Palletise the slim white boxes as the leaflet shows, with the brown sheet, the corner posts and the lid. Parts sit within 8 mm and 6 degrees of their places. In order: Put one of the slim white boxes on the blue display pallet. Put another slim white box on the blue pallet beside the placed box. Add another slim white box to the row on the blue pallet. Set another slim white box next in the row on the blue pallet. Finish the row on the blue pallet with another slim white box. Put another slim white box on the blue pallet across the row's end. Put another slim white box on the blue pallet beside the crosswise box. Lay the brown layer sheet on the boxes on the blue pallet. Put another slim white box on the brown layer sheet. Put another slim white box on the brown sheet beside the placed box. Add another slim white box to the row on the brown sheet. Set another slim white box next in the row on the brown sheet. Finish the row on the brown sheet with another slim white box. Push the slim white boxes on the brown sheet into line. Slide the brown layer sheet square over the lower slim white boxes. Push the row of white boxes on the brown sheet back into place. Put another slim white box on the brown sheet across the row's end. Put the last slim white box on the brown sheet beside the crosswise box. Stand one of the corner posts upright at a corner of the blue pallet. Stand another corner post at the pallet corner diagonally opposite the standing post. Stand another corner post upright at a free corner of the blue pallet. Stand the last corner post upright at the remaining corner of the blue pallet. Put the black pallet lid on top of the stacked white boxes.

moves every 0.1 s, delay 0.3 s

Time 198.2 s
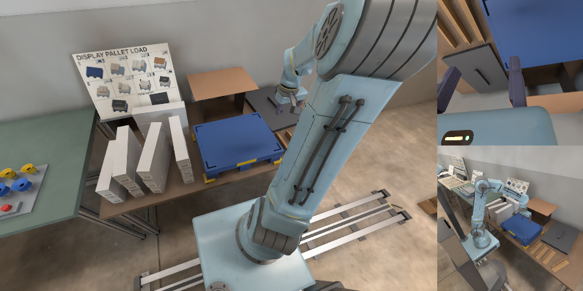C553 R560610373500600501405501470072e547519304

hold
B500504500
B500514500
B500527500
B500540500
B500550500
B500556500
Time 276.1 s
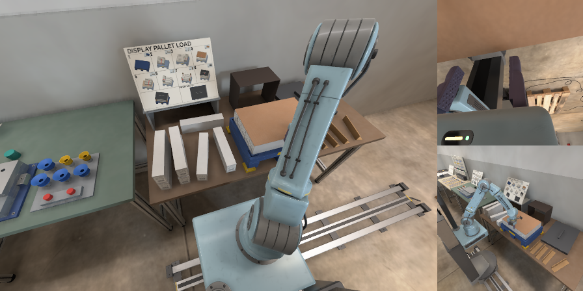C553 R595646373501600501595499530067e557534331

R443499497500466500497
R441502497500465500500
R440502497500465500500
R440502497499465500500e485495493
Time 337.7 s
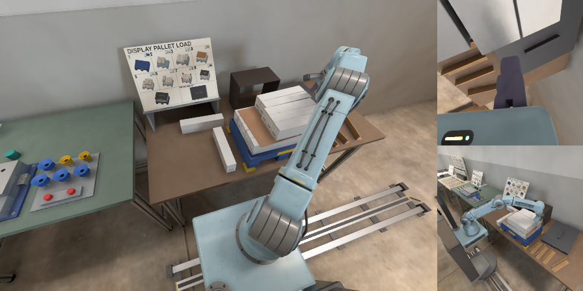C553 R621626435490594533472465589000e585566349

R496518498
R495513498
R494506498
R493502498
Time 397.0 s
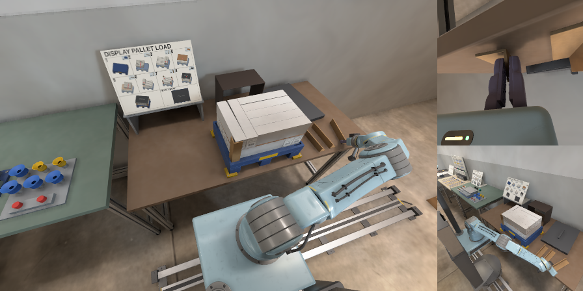C553 R681686399500578562400501499004e629609317

R500500500
hold
R500498500
R500487501
R498474503500501501500
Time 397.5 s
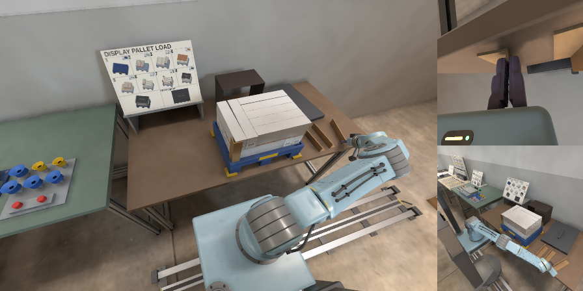C553 R682686399500578562400500499003e629609317

R488464511500506506500
R477462522500511512500
R468461531500516517500
R463463535500520521500
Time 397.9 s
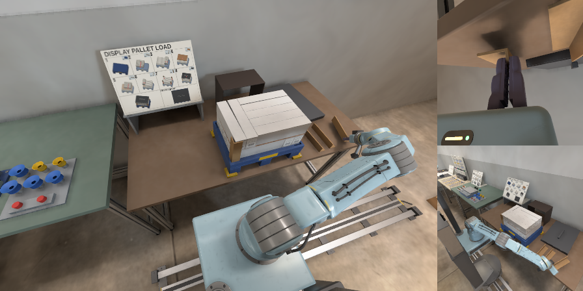C553 R681679400499578562400499501003e629605317

R460463537501522523500
R458463538500523524500
R458463536499524525500
R457464535499525526500
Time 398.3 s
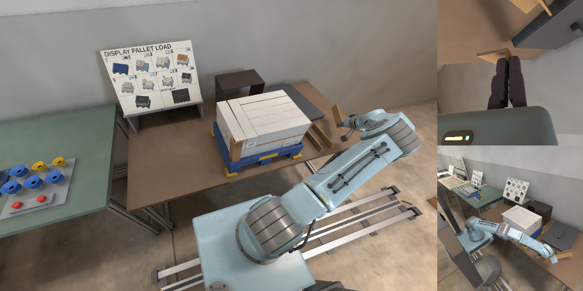C553 R666662414494577563408472526003e622590324

R457464533499526527500
R456465532498527528500
R456466530497528530500
R458468528497529531500
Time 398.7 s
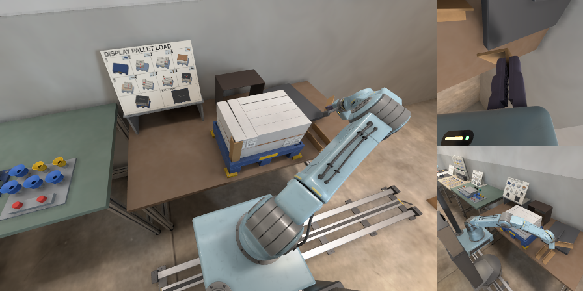C553 R647646429489575566440442556003e610578334

R460470524497528530500
R459472521496528531500
R461476517494527531500
R462478515494527532500
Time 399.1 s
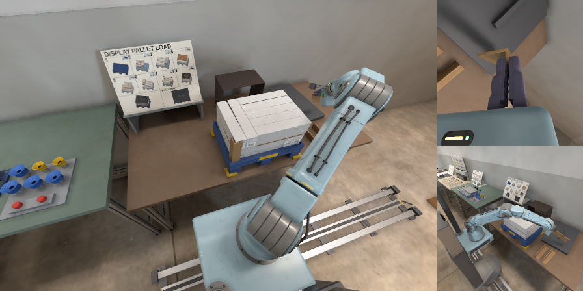C553 R628632441484571568499431572003e596569342

R464480512493527531500
R466481508492527531500
R466483506491527531500
R468487503491525530500
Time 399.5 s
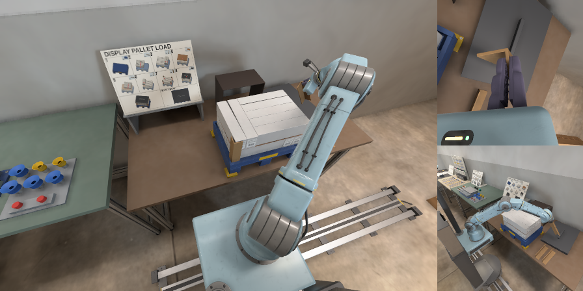C553 R611621448479569570557451566003e584562346

R473493500492521525500
R480500498493516519500
R488509495496509510500
R492516493499503504500
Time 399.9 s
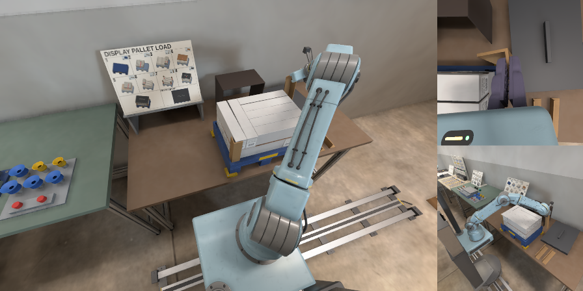C553 R597615450474568569591493541003e572556348

R496512495500501501500
hold
hold
hold
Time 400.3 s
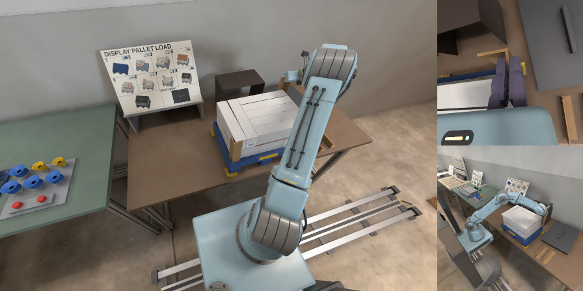C553 R591619448473567569595507530003e569554348

hold
hold
R501500500
hold
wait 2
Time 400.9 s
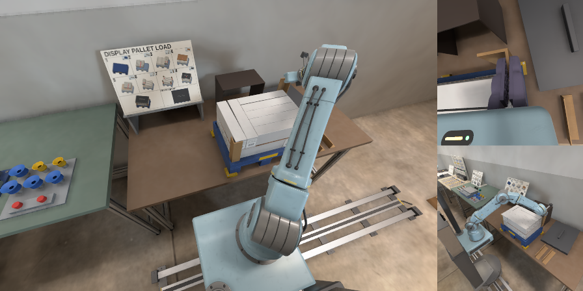C553 R591619448473568569595507530003e569553348

R497503495500500501500
R495506490
R495506490
R495505493
R497503496
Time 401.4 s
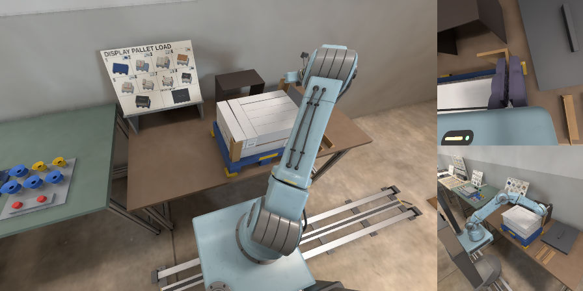C553 R591620447473567569595508530003e569553347

R499500498499500500500
R500500500
hold
hold
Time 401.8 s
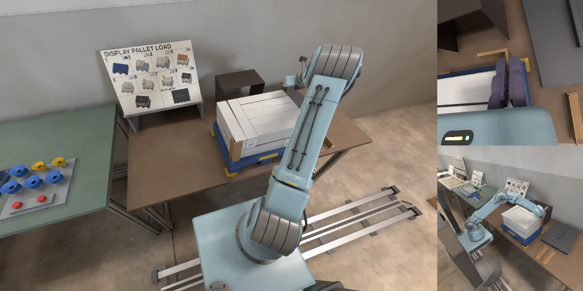C553 R589622444473567569595508530003e569551345

R500502500
R500505500
R500506500
R500506500
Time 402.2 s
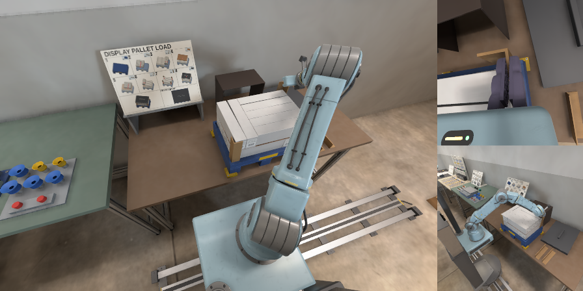C553 R589622444473568568595509530003e569551346

Re505502499
hold
hold
R500500500
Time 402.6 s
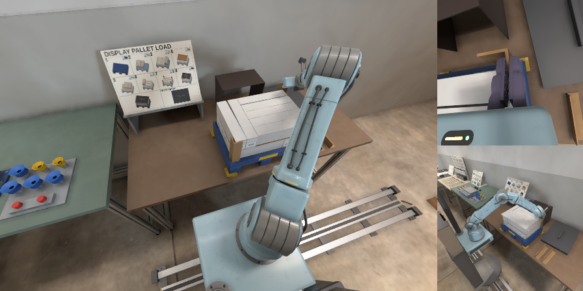C553 R589624444473568568595508530003e569552346

hold
R500501499501500500500
R499501497502500499500
R498501496503500498500
